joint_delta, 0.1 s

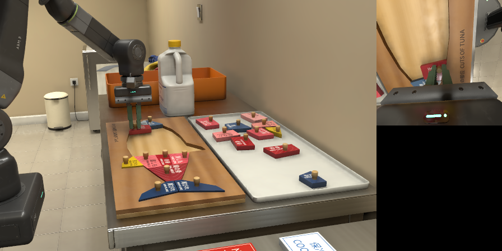R joints -36 31 96 -3 54 129, 450 195 46, 0 -5 -100, -100 2 0, 12. Torso joints 450. Base. Camera 372 -1033 417, 19 94 -30, 98 -20 -2

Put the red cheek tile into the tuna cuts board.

R496502501500497504488 B500500500
